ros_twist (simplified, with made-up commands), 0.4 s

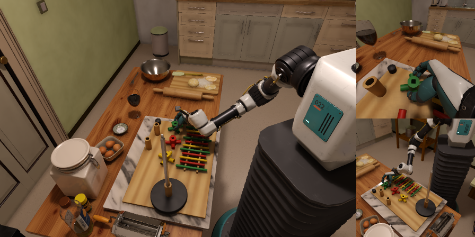R 281 -578 815, 50 -27 -82, -47 -88 0, 50, tips 15 14 125, 23 80 126, 6 79 125, -10 40 66, -21 39 59. Base. Camera 573 282 1712, -24 -69 -69, -93 36 -3

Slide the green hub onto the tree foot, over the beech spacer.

twist: {linear: {x: 0.001, y: 0.000, z: -0.001}, angular: {x: 0.00, y: 0.00, z: 0.00}}
gripper: {position: 0.041}
thumb: {thumb_x: 0.001, thumb_y: 0.014, thumb_z: 0.000}
index: {index_x: 0.000, index_y: -0.013, index_z: 0.000}
middle: {middle_x: 0.000, middle_y: -0.014, middle_z: 0.000}
ring: {ring_x: 0.000, ring_y: 0.000, ring_z: 0.000}
little: {little_x: 0.000, little_y: 0.000, little_z: 0.000}
cmd_vel: {linear: {x: 0.000, y: 0.000}, angular: {z: 0.000}}
